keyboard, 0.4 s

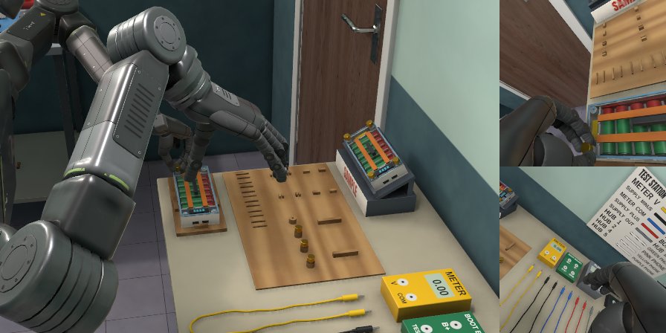R -20 498 811, 0 100 0, 98 0 19, 96, tips 15 -12 123, 21 106 124, 4 106 125, -13 107 122, -28 104 102. L -160 806 1329, -1 100 0, -78 -1 -62, 5, tips 16 -38 123, 23 -59 125, 6 -57 124, -10 -40 60, -21 -40 55. Base. Camera 856, 0 52 85, 100 0 0

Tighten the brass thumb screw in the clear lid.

R> a1 w1 L> a1 w1 e36 x5 thumb -1 3 3 index 1 -1 1 middle 0 -1 1 ring 0 -1 -3 little -1 -1 -3
